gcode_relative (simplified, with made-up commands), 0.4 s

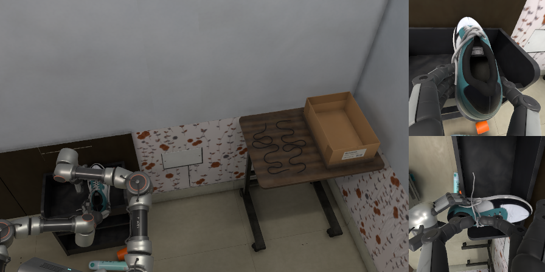R 658 -142 585, 5 -2 -100, 98 -19 6, 9, tips 0 -14 129, 23 102 129, 0 12 131, -23 102 129. L 603 -184 470, 84 -34 -43, -38 -93 -1, 75, tips 0 48 145, 23 -42 147, 0 -44 147, -23 -47 147. Base. Camera -541 -318 2212, 60 -22 -77, -36 -93 -2

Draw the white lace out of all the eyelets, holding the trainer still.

T1 G91 G1 X-13.7 Y-59.0 Z-22.8 A1.4 B2.9 C13.5 S9.6
T2 G91 G1 X0.0 Y0.0 Z0.0 A0.0 B0.0 C0.0 S60.0
